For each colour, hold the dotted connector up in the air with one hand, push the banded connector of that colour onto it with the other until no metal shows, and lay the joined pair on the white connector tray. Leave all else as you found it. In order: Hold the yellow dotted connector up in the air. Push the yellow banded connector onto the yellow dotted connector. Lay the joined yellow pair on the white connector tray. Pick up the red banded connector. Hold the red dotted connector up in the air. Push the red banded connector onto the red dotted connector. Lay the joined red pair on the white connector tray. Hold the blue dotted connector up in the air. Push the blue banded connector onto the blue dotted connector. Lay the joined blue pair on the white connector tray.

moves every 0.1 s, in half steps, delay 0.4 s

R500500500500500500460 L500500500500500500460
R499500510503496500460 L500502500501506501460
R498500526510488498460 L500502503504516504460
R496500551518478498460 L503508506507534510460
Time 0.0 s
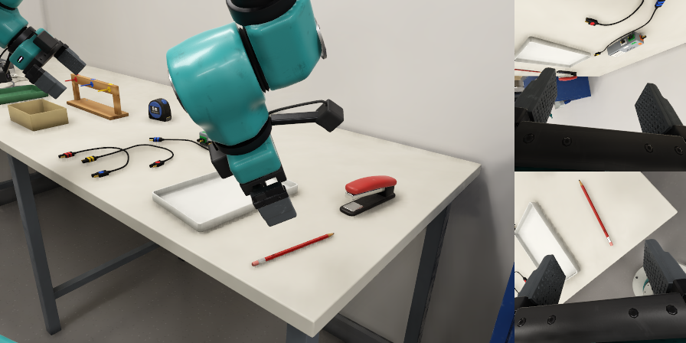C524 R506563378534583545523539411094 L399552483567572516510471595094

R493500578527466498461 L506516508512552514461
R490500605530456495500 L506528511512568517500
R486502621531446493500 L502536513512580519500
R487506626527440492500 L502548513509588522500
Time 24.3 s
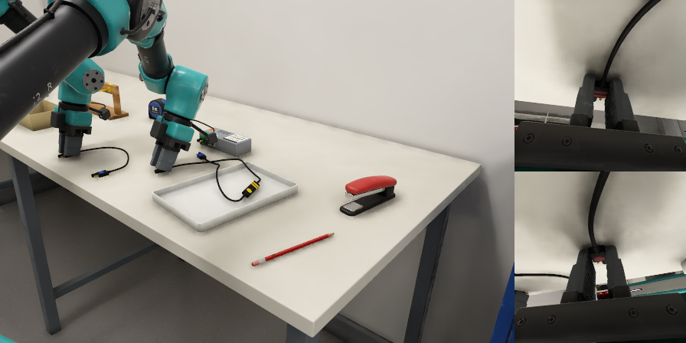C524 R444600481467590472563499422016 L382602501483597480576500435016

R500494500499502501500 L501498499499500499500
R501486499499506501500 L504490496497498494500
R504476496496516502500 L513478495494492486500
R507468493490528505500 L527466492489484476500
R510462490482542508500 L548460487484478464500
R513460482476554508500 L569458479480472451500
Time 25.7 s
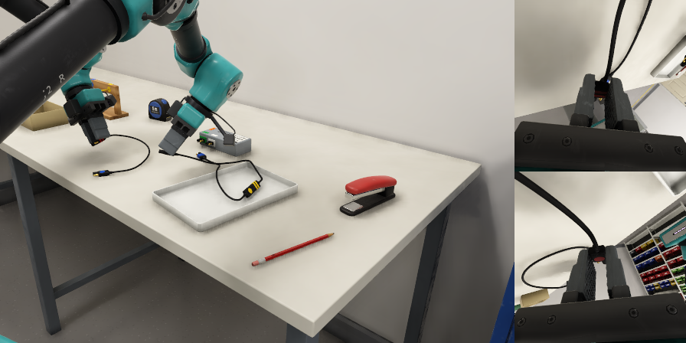C524 R451585473438575478501473404016 L409589492547579461573440468016

R545476463449552526500 L608482463479474458500
R544476464447548528500 L606484462477472460500
R541480467447544530500 L600484462476468464500
R541482470446542532500 L595484462475466468500
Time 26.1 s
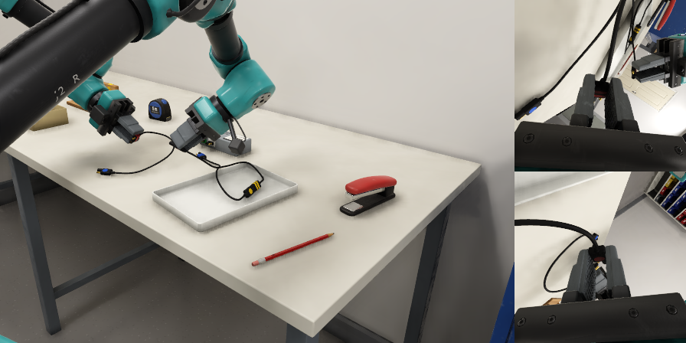C524 R459579465420558487469440426016 L433584484577551461551415491016

R539482473443540535500 L586486460475468474500
R535486480445536539500 L573486459479472481500
R532490489449530537500 L557488462485480489500
R525494496455524534500 L538490467490488493500
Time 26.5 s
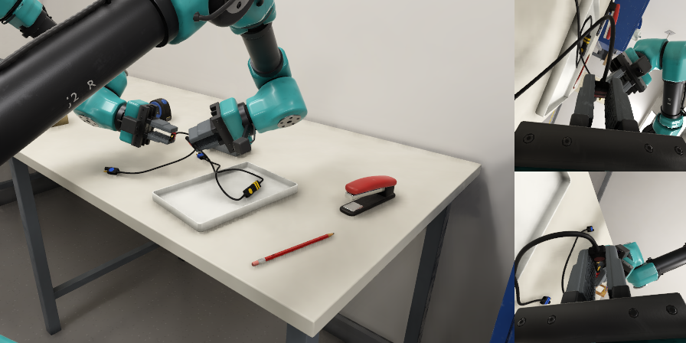C524 R469574457407537500465412470016 L456580476594521473525404514016

R516498504467516527500 L519494479496494496500
R512502508478512521500 L511496485
R505502510489506509500
R503502508 L500500497
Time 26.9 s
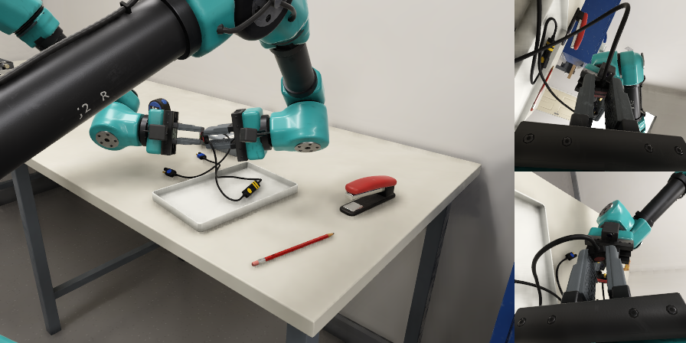C524 R477571453402514516489402516016 L472577468600505492507405532016

R500502506500500500500
hold
hold
hold
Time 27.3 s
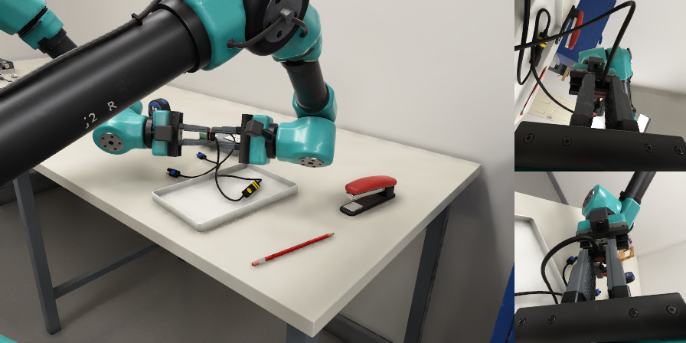C524 R479571454403503524505406534016 L475576465600503494505406534016

L501500496500498500500
L504498493500496503500
L504498490500496503500
L502498489500496503500
L502496489
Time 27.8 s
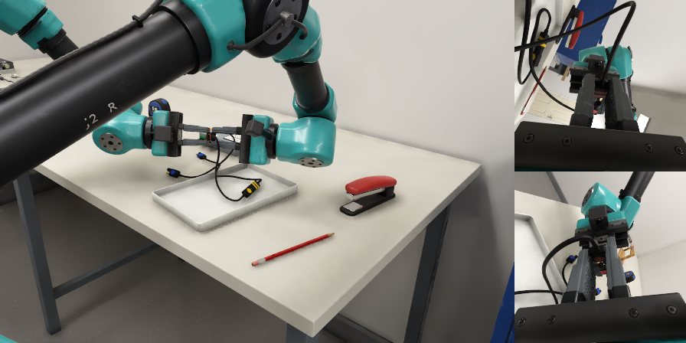C524 R479571455403503524506406534016 L475576465600503494505406534016

L504494490
L504496490
L502498489
L504498490
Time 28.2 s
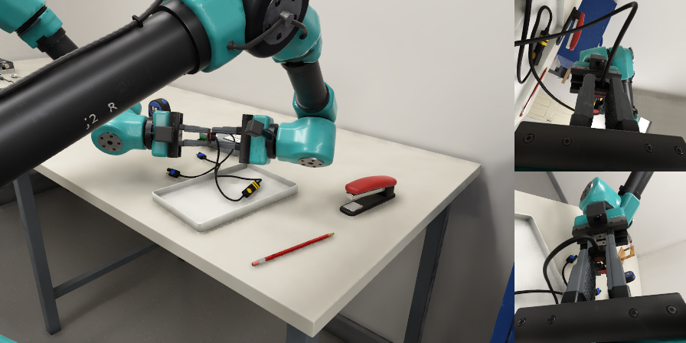C524 R479571455403503524505406534016 L475576463600505497505406534016

L502498491
hold
hold
L503498494
